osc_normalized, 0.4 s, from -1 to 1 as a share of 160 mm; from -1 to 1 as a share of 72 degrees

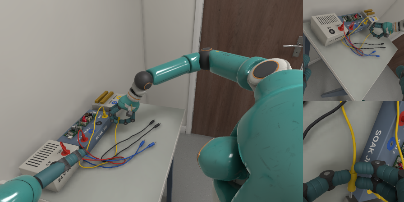R 557 -271 67, 52 14 -84, 75 40 53, 4, tips 0 -12 129, 12 9 131, -12 9 131. L 460 172 279, 32 -74 -59, -65 -63 43, 126, tips 0 75 145, 12 -74 147, -12 -74 147. Base. Camera 202 327 574, 27 -82 -51, -96 -29 -3

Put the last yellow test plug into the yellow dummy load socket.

[0.135, -0.360, 0.121, 0.262, -0.186, -0.347, 1.00, 0.000, 0.019, -0.012, 0.000, -0.011, -0.011, 0.000, -0.013, -0.012, 0.000, 0.000, 0.000, 0.000, 0.000, 0.000, -1.00, 0.000, 0.000, 0.000, 0.000, 0.000, 0.000, 0.000, 0.000, 0.000, 0.000, 0.000, 0.000]
